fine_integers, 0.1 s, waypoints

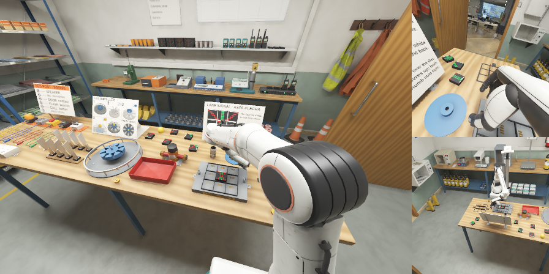R 617 107 88, 38 -3 -92, -6 -100 1, 47, tips 21 20 177, 21 114 178, 9 62 105, -14 57 94, -31 56 85. Base. Camera 26 177 655, 79 18 -59, 23 -97 0
61656,10719,8758,30618,-955,6096,4695,2111,1952,17666,2109,11382,17767,878,6172,10531,-1404,5729,9356,-3066,5564,8450,0,0,0

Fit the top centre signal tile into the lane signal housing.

70919,3152,7654,30847,-1843,2837,4690,2122,2007,17666,2111,11353,17769,879,6196,10530,-1408,5730,9355,-3036,5565,8467,-56,-22,-5
